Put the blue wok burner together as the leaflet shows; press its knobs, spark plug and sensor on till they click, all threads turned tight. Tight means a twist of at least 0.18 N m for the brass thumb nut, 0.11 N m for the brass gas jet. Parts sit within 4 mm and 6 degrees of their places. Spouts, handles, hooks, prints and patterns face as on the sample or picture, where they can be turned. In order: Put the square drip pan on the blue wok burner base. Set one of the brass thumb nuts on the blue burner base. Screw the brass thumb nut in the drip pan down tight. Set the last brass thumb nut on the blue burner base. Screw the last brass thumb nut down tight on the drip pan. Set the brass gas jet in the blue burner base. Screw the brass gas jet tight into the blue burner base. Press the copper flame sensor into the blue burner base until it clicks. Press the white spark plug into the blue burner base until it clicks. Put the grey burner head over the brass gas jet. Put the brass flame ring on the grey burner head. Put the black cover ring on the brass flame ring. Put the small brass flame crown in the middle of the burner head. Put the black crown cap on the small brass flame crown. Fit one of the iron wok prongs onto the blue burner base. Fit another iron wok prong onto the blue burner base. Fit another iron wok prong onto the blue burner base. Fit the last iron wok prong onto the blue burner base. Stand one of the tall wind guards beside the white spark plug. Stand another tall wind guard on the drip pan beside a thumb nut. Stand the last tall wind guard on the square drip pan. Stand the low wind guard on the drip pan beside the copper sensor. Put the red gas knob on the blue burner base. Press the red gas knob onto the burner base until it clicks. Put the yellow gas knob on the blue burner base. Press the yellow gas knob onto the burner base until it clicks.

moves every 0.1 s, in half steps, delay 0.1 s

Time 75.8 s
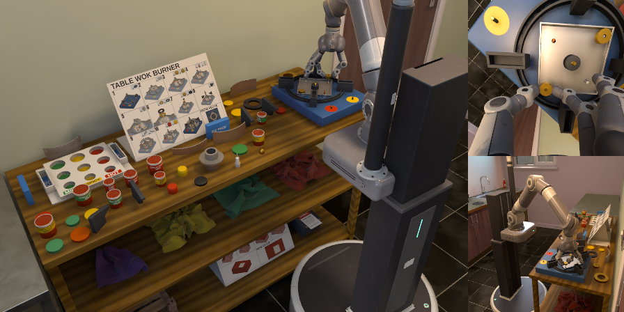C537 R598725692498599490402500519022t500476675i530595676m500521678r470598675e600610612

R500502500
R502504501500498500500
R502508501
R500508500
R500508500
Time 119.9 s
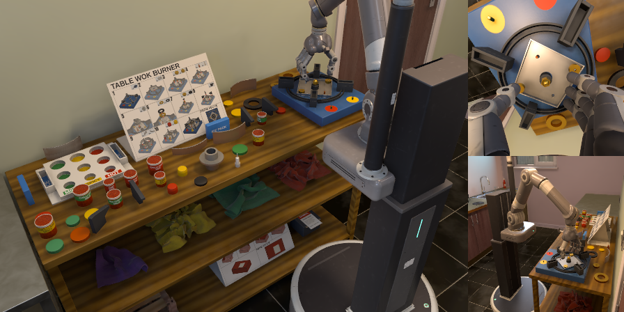C537 R582718681500600499403500477085t500439676i530545678m500547678r470547678e604600599

R500500500500456500500t500510500i500495500m500490500r500489500
R502502501500458500500t500511500i500495500m500495500r500495500
R504516499500474500500t500511500i500497500m500496500r500496500
R507530498t500512500
R506538500502500501500t500507500i500499500m500499500r500499500
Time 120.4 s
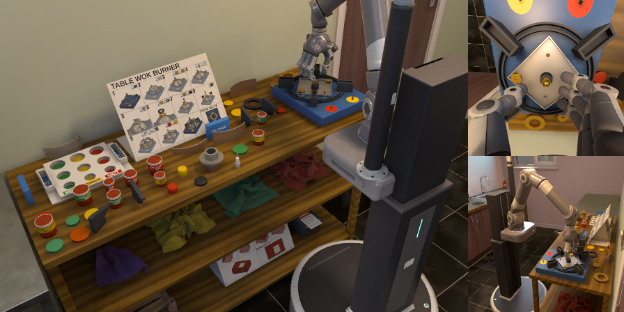C537 R582720681500600499418500443058t500453676i530535678m500535678r470535678e606601600

R504536499t500503499i500497499m500498499r500497499
R502520501t500504500i500499500m500499500r500499500
Rt500503499i500499500r500499500
Rt500506499i500498500m500498500r500498500
Rt500501500i500499500m500500499r500499500
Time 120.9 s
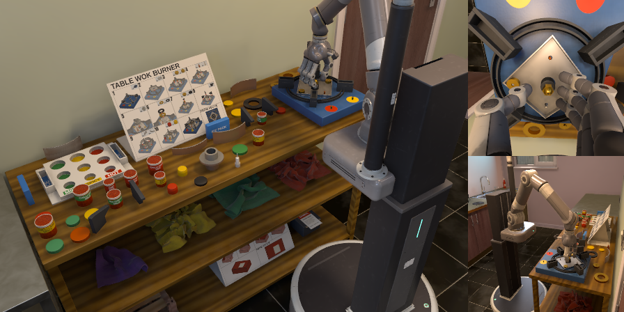C537 R583727681500600500418500443048t500461676i530533678m500532678r470533678e606602602

R504500495t500504500i500498500m500498500r500498500
R524500470t500501500i500501500m500501500r500501500
R545500449500502500500t500501500
R548498465i500502500
R536500498m500501500
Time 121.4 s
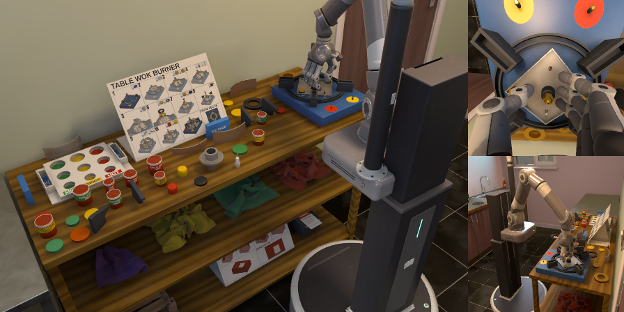C537 R588727675500600500418500443044t500465676i530532678m500532678r470532678e608599598

R505502533
R478502552
R464500562r500494499
R462500564r500491499
R459500567r500496499
